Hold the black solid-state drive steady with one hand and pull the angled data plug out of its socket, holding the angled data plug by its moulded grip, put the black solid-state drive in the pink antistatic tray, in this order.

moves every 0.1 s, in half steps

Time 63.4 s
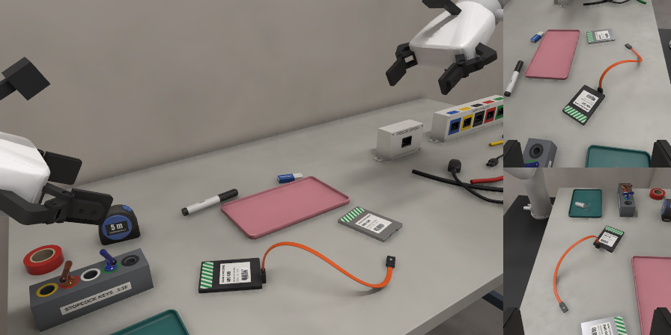C525 R563537407430553452445502583089e625494334 L453546342564553556561509421089e489508232

R500500500500500500473
R488508493502504499500 L505508507498504501500
R468520481502510496500 L511522519496512505500
R443532466503514493500 L520540532495518506500
R427544458503518491500 L524550542496520508500
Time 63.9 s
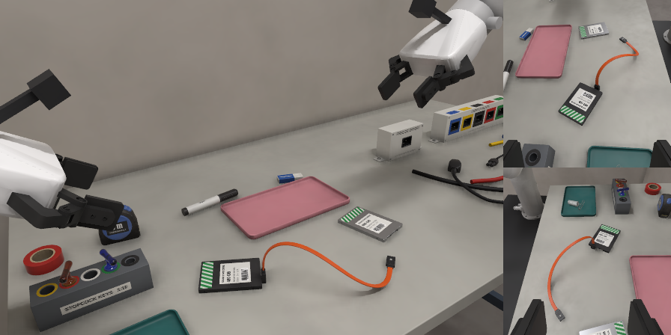C525 R557541404429554456449503586062e627495329 L455550346566555550556508417089e485505235

R418550452503518491500 L527556547495520506500
R413552448504520492500 L530558550494520509500
R413554448504520492500 L530562550494520509500
R415554447506520491500 L531562549494520509500
R413556448506520491500 L530564550493518507500
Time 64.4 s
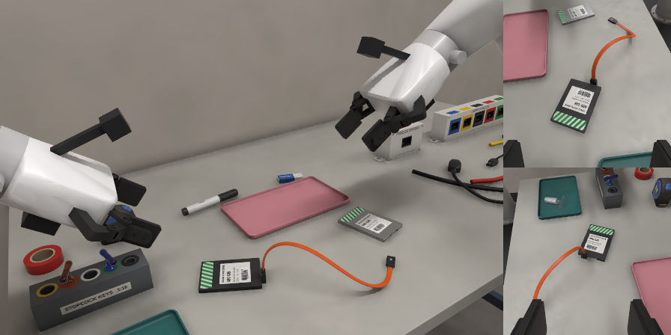C525 R535554391428562469464504593062e631499318 L463566358570563533538507408089e474497249

R413558448504520492500 L530562547496518508500
R413560448504520492500 L530562547496520508500
R414562450504520492500 L529566546494520509500
R416562451505520494500 L528566544494520509500
R418568452505520494500 L528568541496520508500
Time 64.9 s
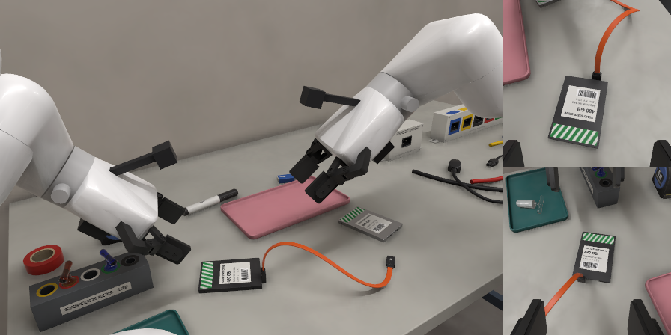C525 R514569379428567483479503598062e630499318 L470581370571569518521504402089e465493268

R425572457506520491500e459482528 L528566537496518508500
R434570463506520491500 L528562530494518509500
R449562472504520492500 L521552520494518509500
R469554483504518495500 L513542513496516508500
R484536491504512495500 L511528505496512505500
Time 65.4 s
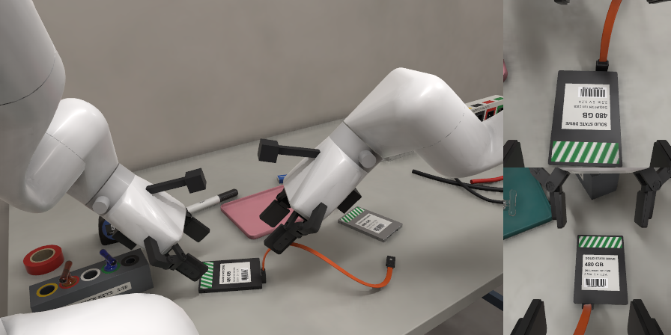C525 R502584373431572495494501600062e620495326 L475594375568573504506500400089e461494285

R492518496503506498500
hold
hold
hold
R496514501500500500480 L507516500
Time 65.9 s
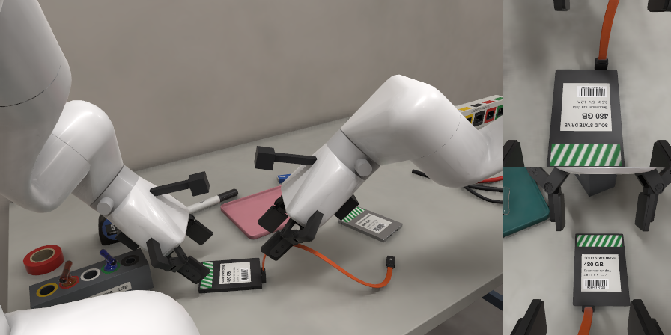C525 R501585372432573497495500600062e618494328 L476595375567574503505500400089e461494286

R491528501 L513532501
R488542501 L514540500500502500500
R490542500 L507530503502500499460
R492546498 L501516502501500502460
R494548499 L502508499500500500460
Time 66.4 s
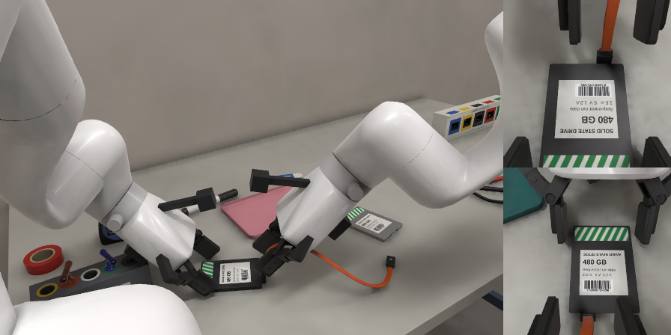C525 R499595372432573497495500600042e610493336 L478602375567574503504500400072e460495290

R497542499 L500500500500500500460
R497532499 L500500500500500500490
R500518500 L500500500500500500490
L500500500500500500490
R500500500
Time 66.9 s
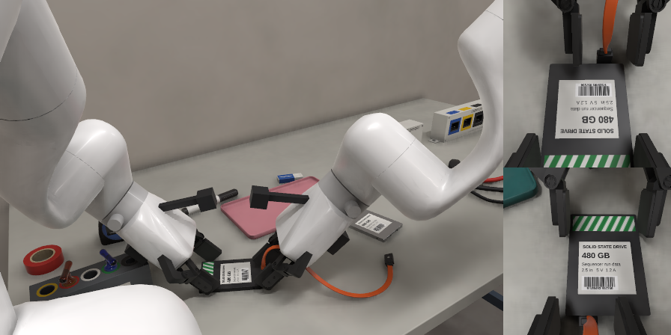C525 R499600372432573497495500600042e605493341 L478602375567574503504500400069e460495290

R500500500500500500460
R500500500500500500460
R500500500500500500460
hold
hold
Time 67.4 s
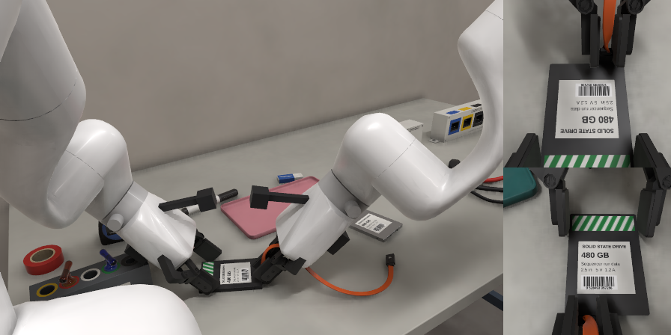C525 R499600372432573497495500600013e605493341 L478602375567574503504500400069e460495290

hold
hold
hold
hold
R503500501 L497500499
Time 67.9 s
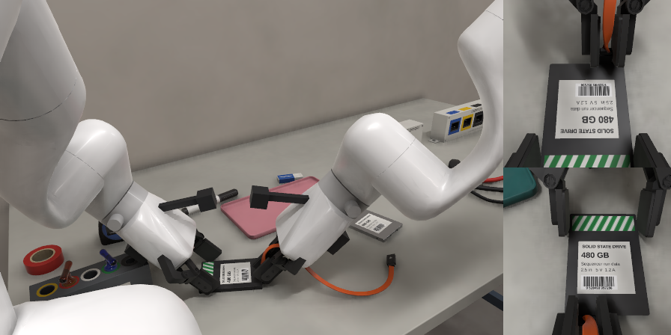C525 R499600372432573497495500600013e605493341 L478602375567574503504500400069e460495290

R507500500 L496500501
R513500501 L493500500
R521502502
R527504504
R532506505
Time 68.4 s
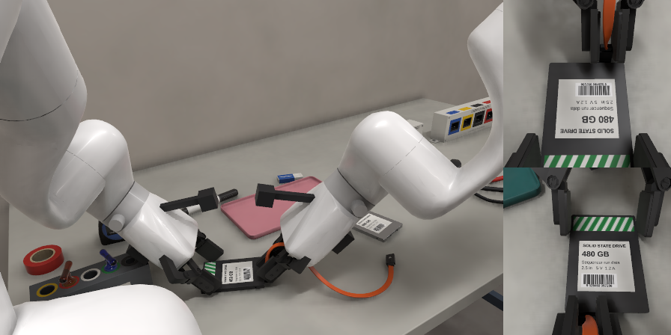C525 R501600372431572497495500600013e607493339 L478602375568574503504500400069e460495290

R534506503
R523500501 L497500499
R513500501
hold
hold
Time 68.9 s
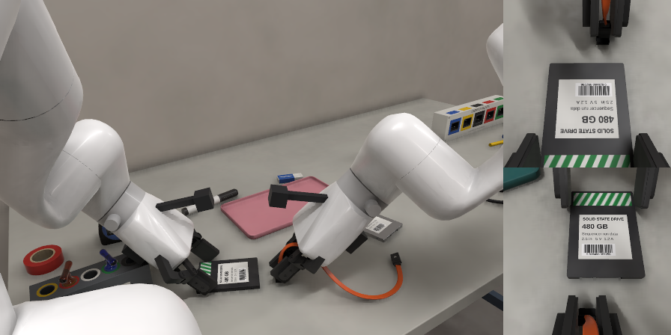C525 R506600373432573497495500600013e610493336 L477602375567574503504500400069e460495290

hold
hold
hold
hold
hold
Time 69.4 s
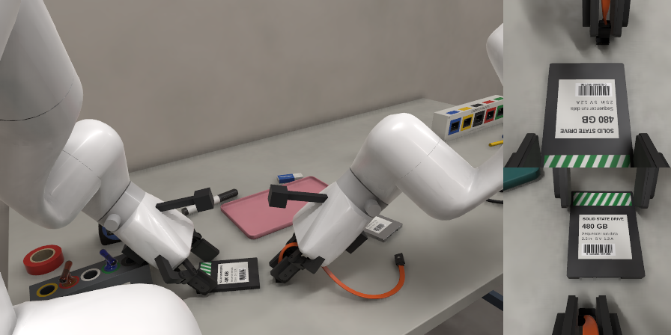C525 R506600373432573497495500600013e610493336 L477602375567574503504500400069e460495290

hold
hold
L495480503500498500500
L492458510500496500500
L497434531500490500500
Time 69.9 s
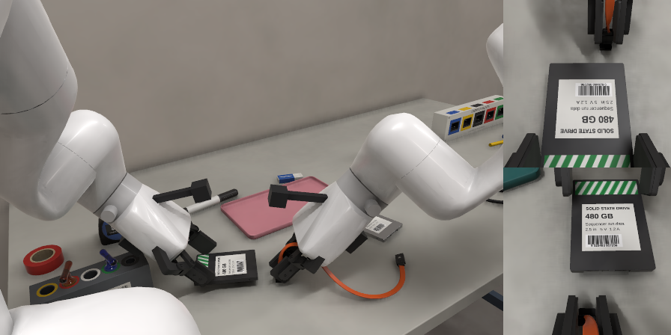C525 R506600373432573497495500600013e610493336 L476597377567574504506500400069e460494288

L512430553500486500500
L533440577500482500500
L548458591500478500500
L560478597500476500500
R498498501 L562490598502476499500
